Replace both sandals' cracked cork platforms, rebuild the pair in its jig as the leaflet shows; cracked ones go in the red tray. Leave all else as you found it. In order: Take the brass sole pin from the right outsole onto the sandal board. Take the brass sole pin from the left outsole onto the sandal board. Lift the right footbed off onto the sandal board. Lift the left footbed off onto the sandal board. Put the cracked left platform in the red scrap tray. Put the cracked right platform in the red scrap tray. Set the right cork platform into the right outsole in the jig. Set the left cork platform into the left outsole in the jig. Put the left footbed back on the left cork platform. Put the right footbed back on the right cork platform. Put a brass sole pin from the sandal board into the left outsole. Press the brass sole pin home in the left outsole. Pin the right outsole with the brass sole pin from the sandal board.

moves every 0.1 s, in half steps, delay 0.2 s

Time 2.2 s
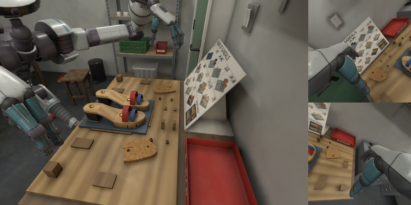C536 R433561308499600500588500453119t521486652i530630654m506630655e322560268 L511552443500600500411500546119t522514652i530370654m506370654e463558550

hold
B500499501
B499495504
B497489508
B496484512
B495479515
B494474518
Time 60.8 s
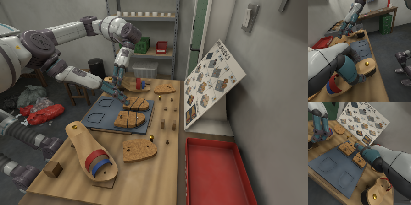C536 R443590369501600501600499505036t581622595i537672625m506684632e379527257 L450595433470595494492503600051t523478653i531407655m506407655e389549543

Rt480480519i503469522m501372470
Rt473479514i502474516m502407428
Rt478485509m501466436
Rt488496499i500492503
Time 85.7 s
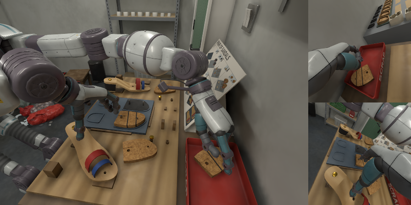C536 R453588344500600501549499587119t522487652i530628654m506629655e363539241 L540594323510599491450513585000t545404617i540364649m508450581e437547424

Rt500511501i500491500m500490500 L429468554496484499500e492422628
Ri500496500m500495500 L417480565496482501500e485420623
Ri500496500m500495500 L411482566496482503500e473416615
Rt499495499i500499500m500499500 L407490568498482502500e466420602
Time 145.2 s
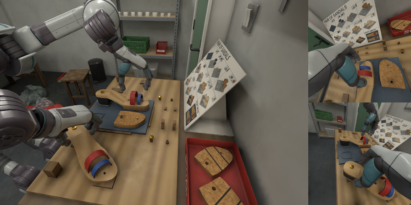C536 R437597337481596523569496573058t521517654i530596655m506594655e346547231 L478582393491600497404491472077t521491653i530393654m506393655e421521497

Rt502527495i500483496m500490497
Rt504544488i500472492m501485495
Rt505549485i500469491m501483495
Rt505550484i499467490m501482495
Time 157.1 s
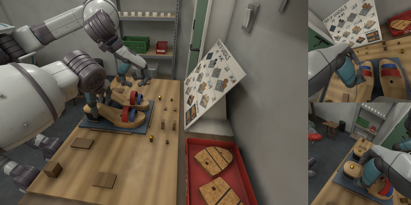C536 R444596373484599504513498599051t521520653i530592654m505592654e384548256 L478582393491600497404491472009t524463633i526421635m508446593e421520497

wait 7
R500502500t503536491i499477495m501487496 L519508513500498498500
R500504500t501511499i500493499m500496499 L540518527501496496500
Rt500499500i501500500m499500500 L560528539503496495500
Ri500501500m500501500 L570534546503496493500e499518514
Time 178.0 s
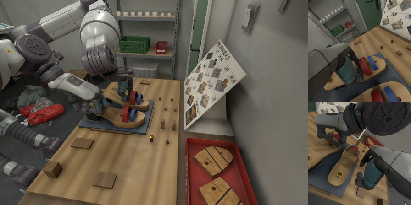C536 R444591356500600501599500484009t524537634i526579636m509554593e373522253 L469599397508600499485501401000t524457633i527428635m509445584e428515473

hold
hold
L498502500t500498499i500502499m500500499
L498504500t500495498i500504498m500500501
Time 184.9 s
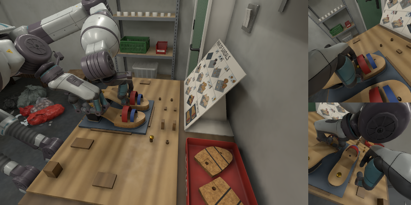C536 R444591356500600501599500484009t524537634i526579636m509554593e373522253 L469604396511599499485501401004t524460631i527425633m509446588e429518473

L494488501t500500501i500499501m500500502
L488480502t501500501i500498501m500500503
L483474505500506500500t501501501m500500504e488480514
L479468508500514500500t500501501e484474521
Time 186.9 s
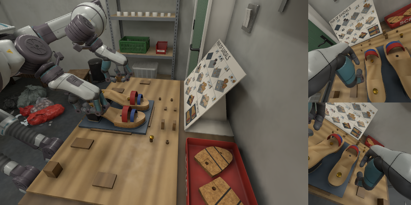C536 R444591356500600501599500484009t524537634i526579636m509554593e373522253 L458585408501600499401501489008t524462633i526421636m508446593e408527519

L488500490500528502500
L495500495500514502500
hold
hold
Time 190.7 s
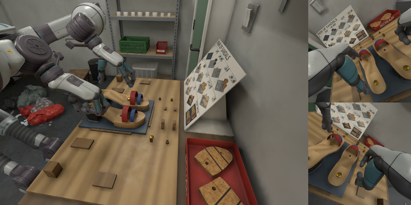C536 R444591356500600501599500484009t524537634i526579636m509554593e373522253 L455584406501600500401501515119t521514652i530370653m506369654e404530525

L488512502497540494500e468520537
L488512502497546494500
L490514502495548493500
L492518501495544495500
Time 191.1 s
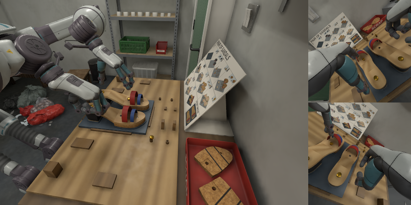C536 R444591356500600501599500484009t524537634i526579636m509554593e373522253 L453586406503600499407504535119t522514652i530370653m506369654e401534530

L496522503495538497500
L500524502495528497500
L504526501496520499500
L506524499
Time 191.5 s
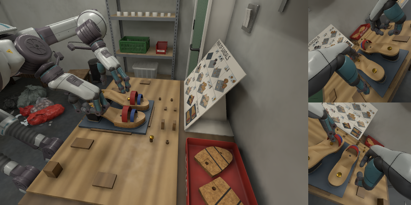C536 R444591356500600501599500484009t524537634i526579636m509554593e373522253 L452590406507600495422508562119t522514652i530370653m506369654e395539536

L508522499500504500500
hold
L502506500
L500500500
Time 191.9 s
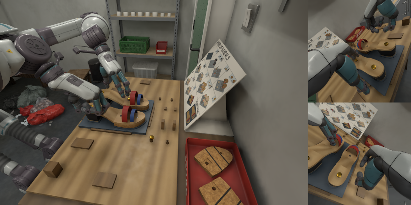C536 R444591356500600501599500484009t524537634i526579636m509554593e373522253 L453595406507600493428510569119t522514652i530370653m506369654e394543538

hold
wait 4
L502506500
L504512499e502496498
L502516500
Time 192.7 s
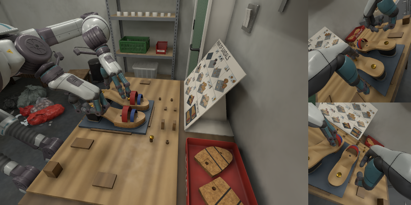C536 R444591356500600501599500484009t524537634i526579636m509554593e373522253 L453595406507600493428510569119t522514652i530370653m506369654e394543538

L500514500
L498516502500500502500
L498518502
L500522502
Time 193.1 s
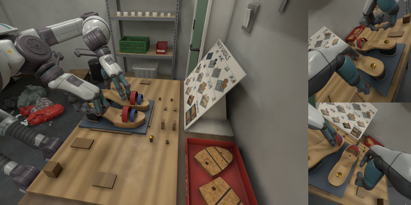C536 R444591356500600501599500484009t524537634i526579636m509554593e373522253 L454597406508599493428510569119t522514652i530370653m506369654e394543538

L500524502m499503502
L498528502
L498530502
L500530502m500505502
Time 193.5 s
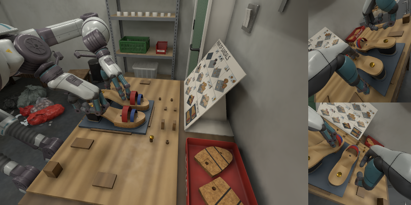C536 R443591356500600501599500484009t524537634i526579636m509554593e373522253 L453598406510599491428513569119t521514652i530370653m506367653e393544539

Lm500507503
Lm500508503
Lm500509503
Lm500509504
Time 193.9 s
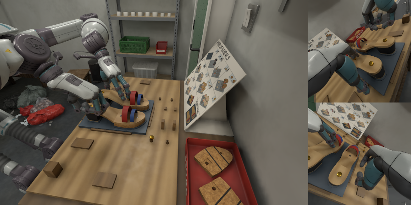C536 R443591356501600501599500484009t524537634i526579636m509554593e373522253 L453599406512599490429515568119t521514652i530370653m506365653e392545540

Lm500510504
L502528502m500511504
L500532502
L500534502m500512503
L500534502
L500534502m501514503
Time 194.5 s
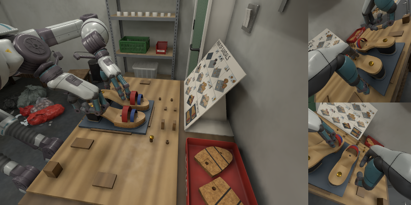C536 R443591356501600501599500484009t524537634i526579636m509554593e373522253 L453599406512599490429516568119t521514652i530370653m506366654e392546540

hold
Lm501516503
Lm501517504
hold
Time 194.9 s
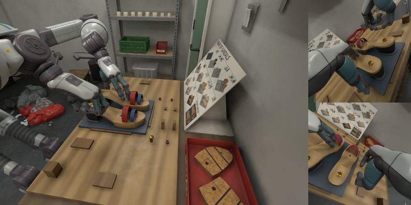C536 R443591356500600501599500484009t524537634i526579636m509554593e373522253 L453599406513598489429517568119t521514652i530370653m505365653e391546540

Lm501518504
L501536504m501519504
L501540504m501520504
Lm501521504
Lm501522504
L500538502m501523504
hold
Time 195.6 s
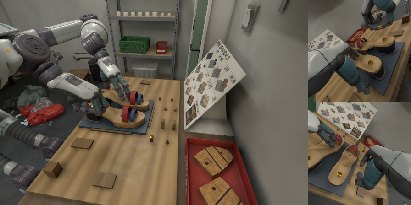C536 R443591356501600501599500484009t524537634i526579636m509554593e373522253 L453599407514598489429518568119t521514652i530370653m506365654e391547541

Lm501524504
Lm501525503
L501542504m501526503
L501544504m501527503
L499544504m501527504
Lm501528504
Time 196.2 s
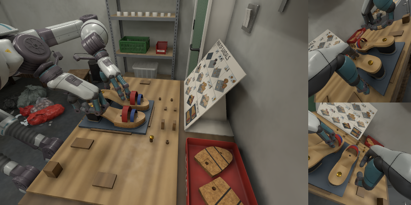C536 R443591356501600501599500484009t524537634i526579636m509554593e373522253 L453599406515598488429519568119t521514652i530370653m506366653e391547541

Lm502529504
Lm502530504
Lm501531503
L500544502
L500546502m501532503
Lm501533503
L501548504
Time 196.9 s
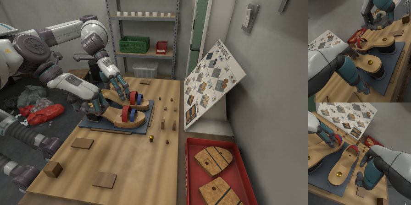C536 R443591356501600501599500484009t524537634i526579636m509554593e373522253 L453600406516598488430520568119t521514652i530370653m506366653e390547541

L501550504m502533503
Lm502534504
hold
Lm501535504
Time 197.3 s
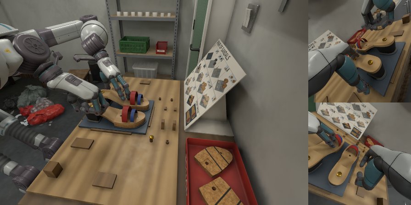C536 R443591356501600501599500484009t524537634i526579636m509554593e373522253 L453600406516598487430521568119t521514652i530370653m506367653e390547541

hold
Lm501536503
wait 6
Lm501536503
hold
hold
hold
hold
Lm501537502
hold
hold
hold
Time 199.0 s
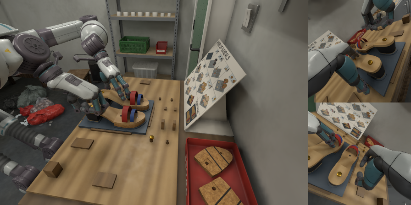C536 R443591356501600501599500484009t524537634i526579636m509554593e373522253 L453600406517598487430521568119t521514652i530370653m506367654e390548541

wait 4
Lm502537502
hold
L499550504
L499550504m501532501
L499554504m501531502
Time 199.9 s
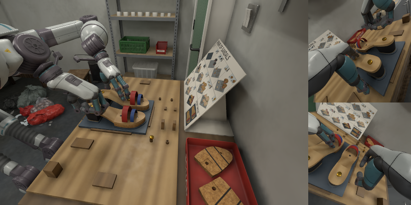C536 R443591356501600501599500484009t524537634i526579636m509554593e373522253 L453600406516598487430520568119t521514652i530370654m506372654e390548541

L501556504
L501558504m501530502
hold
Lm501529503
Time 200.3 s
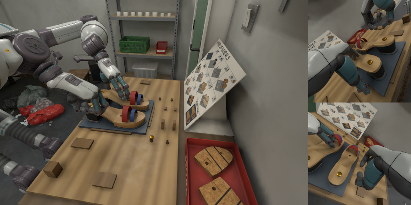C536 R443591356501600501599500484009t524537634i526579636m509554593e373522253 L453600406517598487430521568119t522514652i530370654m506372654e390548541

hold
Lm501528503
hold
R512506500500502500500 L501554504m501528503
R535510493500508500500 L500546502m501527503
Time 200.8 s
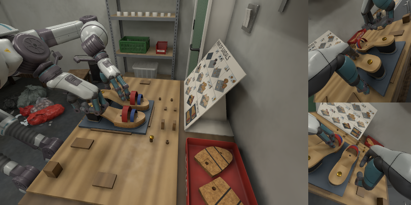C536 R443591356501600501599500484009t524537634i526579636m509554593e373522253 L453601406517598487430522568119t522514652i530370654m506372654e390548542

R561514487500514500500 L502538502
R586520482500520500500e531504527 L504528499m501527503e532476474
R600522479500526500500e539504533 L502516500
R610522477498528500500e547506542 L500504500m500524503
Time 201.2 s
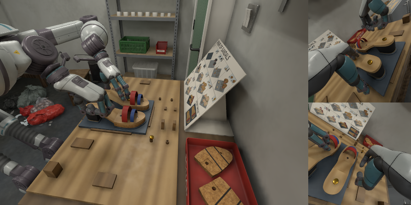C536 R450592355501600501598500478009t524537634i526579636m509554593e375523255 L453600406516598487430520568119t522514652i530370654m506372655e390548541

R611524475498530498500e549514544 L496492501
R613524474497530496500e550514548 L492480501509498515500m500520501
R609526475499530496500e550516552 L490464502506494509500m500494499
R603532476500528498500e548520550 L489458508505484507500m500482498
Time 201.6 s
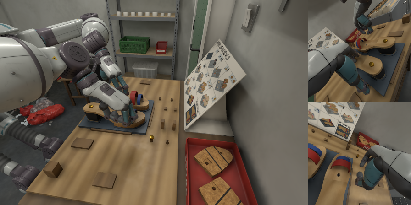C536 R472597350500600501591500459009t524537634i526579636m509554593e384525262 L453598406510599491428513569112t522514652i530370654m506391658e392544539

R594536478500528498500e548526552 L490464514505474505500m500479497
R578538483497524496500e541526545 L495478519503462506500m500486497
R559534489497518496500e531520537 L502492522503454507500
R531520494 L506498523503448507500
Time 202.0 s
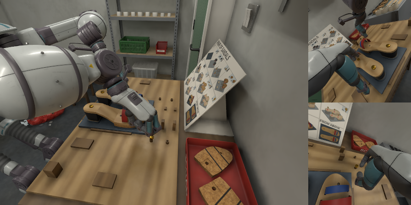C536 R492603345500600500582500442009t524537634i526579636m509554593e394529272 L451591408506600495420508559119t522514652i530370654m506374655e393540538

R511508496500504498500 L506500523505448507500
L506500519505454505500
L505502515503464504500
L504504509502478502500
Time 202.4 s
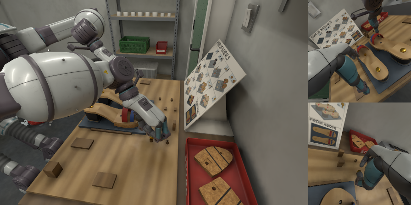C536 R498607343501600499578499437009t524537634i526579636m509554593e398531277 L452590413502600498404502527119t522514652i530370654m506370654e396537535

R500502502
hold
hold
hold
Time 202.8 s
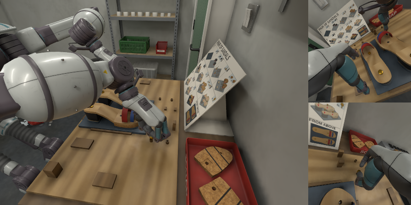C536 R498607344502600499578498437009t524537634i526579636m509554593e398531277 L452590415501600499401501514119t522514652i530370654m506370654e398536533

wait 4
R498506498
R496510499
R496514499500500498500
R496512501
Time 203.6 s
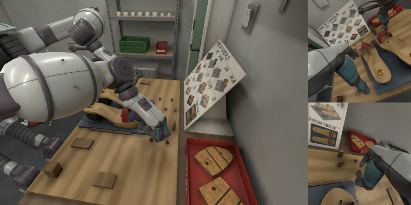C536 R497607344502600499578498437009t524537634i526579636m509554593e398532277 L452590415501600500401501515119t522514652i530370654m506370654e398536533

R498510500
hold
hold
hold
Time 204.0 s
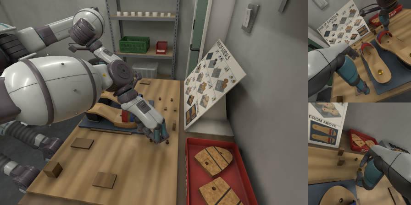C536 R497609344503600499578497437009t524537634i526579636m509554593e398533277 L452590415501600500401501515119t522514652i530370654m506370654e398536533

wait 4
Rt500504500i500496500
Rt500506500i500495500
Ri501495500
Ri501495500
Rt500502500i501495500
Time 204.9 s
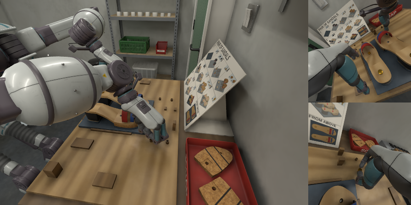C536 R497609343503600499578497437003t524541634i526575636m509554593e398533277 L452590415501600500401501515119t522514652i530370654m506370654e398536533

Rt500498500i500499500
Rt500501498i500498498m500500499
Rt500502498i500497498m500500496
hold
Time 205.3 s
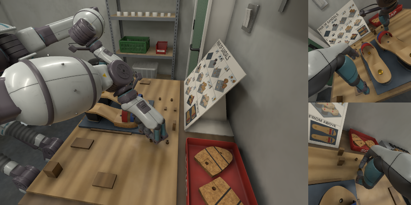C536 R497609343503600499578497437001t524542634i527572636m509554593e398533277 L452590415501600500401501515119t522514652i530370654m506370654e398536533

Rt501504499i501496499m500500496
Rt500503499i500497499m500500496
Rt500502499i500498499m500500496
Rm500500497
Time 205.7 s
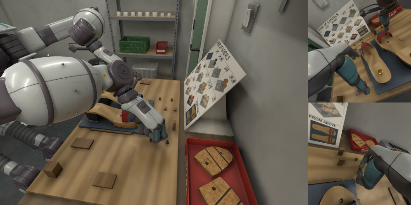C536 R497609343503600499578497437001t524542633i527571635m509554588e398533277 L452590415501600500401501515119t522514652i530370654m506370654e398536533

hold
hold
R500500498
R499498496
R499494496
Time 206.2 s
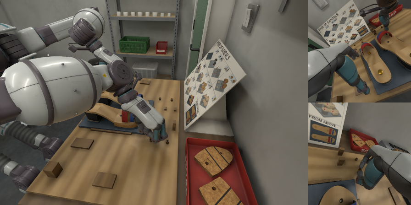C536 R497609343503600499578497437001t524542633i527571635m509554585e398533277 L452590415501600500401501515119t522514652i530370654m506370654e398536533

R498486498
R494476501500504500500
R486466503500510500500
R471456509500522500500e501470514
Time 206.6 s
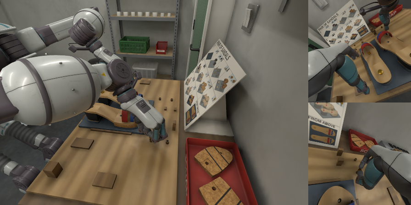C536 R496607343503600499578498437001t524542633i527571635m509554585e397532276 L452590415501600500401501515119t522514652i530370654m506370654e398536533

R456450516502532500500e502462520
R437448524502544500500t500503499e502460524
R422450529502552500500i501497499
R411454535500556502500t501504499m500501498
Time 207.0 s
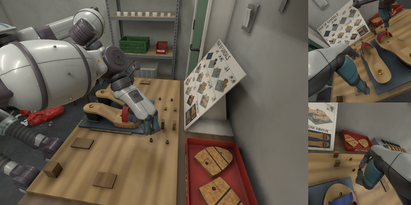C536 R490599345503600500566498425001t524542633i527571635m509554585e397527278 L452590415501600500401501515119t522514652i530370654m506370654e398536533

R408460540500558502500i501496498m500501497e508454543
R411470547500558502500t501505498m500500497e504422564 Le498494502
R421480554500558502500i501495498m500500497e505422572
R438498561500556502500e517448580
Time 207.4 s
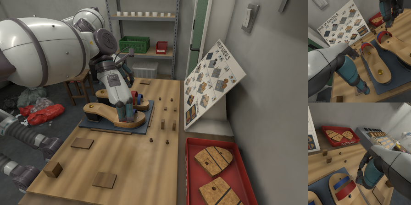C536 R472590352505600501533499406001t524542633i527571635m509555582e398521283 L452590415501600500401501515119t522514652i530370654m506370654e398536533

R461518560500552502500m500501498e522466583
R487534551500542502500e527488576
R505540540500530502500
R515538524500518502500
